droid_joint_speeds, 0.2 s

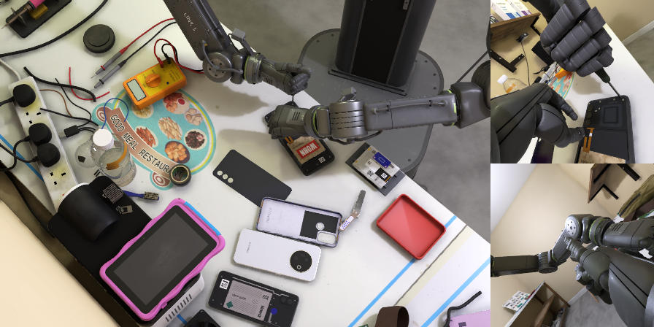R joints 44 57 -94 101 6 55 125, 310 -83 135, -64 76 9, 77 63 11, 0, tips 58 78 67, 19 37 50, 4 35 44, -10 35 40, -24 33 47. L joints 44 15 -70 88 72 -49 -36, 426 -117 38, 0 -20 -98, 0 98 -20, 6, tips 12 -26 104, 13 -52 106, 5 -36 63, -8 -34 56, -18 -33 50. Torso joints 717. Base. Camera 1045 67 1380, -36 -16 -92, -34 94 -3

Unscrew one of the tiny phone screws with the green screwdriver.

[-0.61, 0.22, 0.46, 0.47, 0.75, -0.76, -0.85, 1.00, 0.000, 0.000, 0.000, 0.000, 0.000, 0.000, 0.000, 0.000, 0.000, 0.000, 0.000, 0.000, 0.000, 0.000, 0.000, 0.00, 0.00, 0.00, 0.01, -0.01, 0.00, 0.01, 0.93, 0.000, 0.000, 0.000, 0.000, 0.000, 0.000, 0.000, 0.000, 0.000, 0.000, 0.000, 0.000, 0.000, 0.000, 0.000, 0.000, 0.000, 0.000, 0.00]
